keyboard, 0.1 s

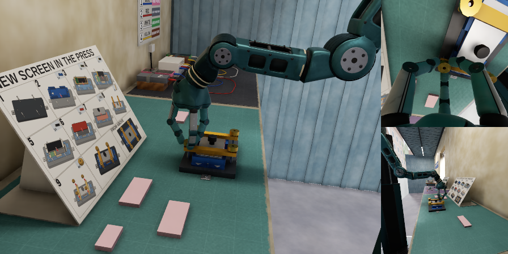R 14 342 764, 0 100 0, 93 0 -36, 23, tips 0 -19 154, 16 9 154, -18 11 154. Base. Camera 408, 2 37 93, 100 -5 0

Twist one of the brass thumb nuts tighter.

> e2 x16 thumb 0 8 -4 index -11 -7 -7 middle 11 -7 -7
